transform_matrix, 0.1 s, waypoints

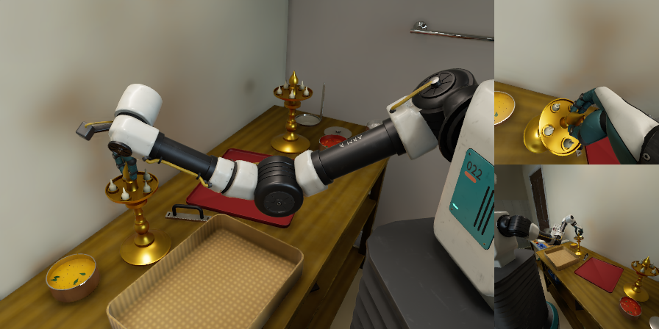R 610 -414 249, 1 0 -100, 48 -88 1, 21, tips 14 29 124, 24 65 125, 6 64 124, -10 42 57, -22 42 51. Base. Camera 420 342 728, -10 -84 -54, -99 13 -2
matrix: 0.876 0.482 0.008 0.610 0.482 -0.876 -0.001 -0.414 0.006 0.005 -1.000 0.249; gripper: 0.021; thumb: 0.014 0.029 0.124; index: 0.024 0.065 0.125; middle: 0.006 0.064 0.124; ring: -0.010 0.042 0.057; little: -0.022 0.042 0.051
base: 0.000 0.000 0.000

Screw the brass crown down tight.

matrix: 0.857 0.516 -0.002 0.611 0.516 -0.857 -0.001 -0.416 -0.003 -0.001 -1.000 0.249; gripper: 0.008; thumb: 0.015 0.031 0.123; index: 0.024 0.065 0.124; ring: -0.010 0.041 0.057
